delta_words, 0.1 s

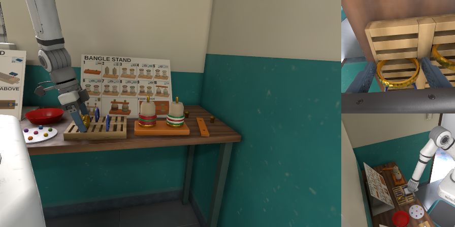R -281 256 598, 30 95 6, -21 1 98, 77. Base. Camera 302, 2 32 95, 100 -7 0

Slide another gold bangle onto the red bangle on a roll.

R right 0 tipaway 0 B500500500
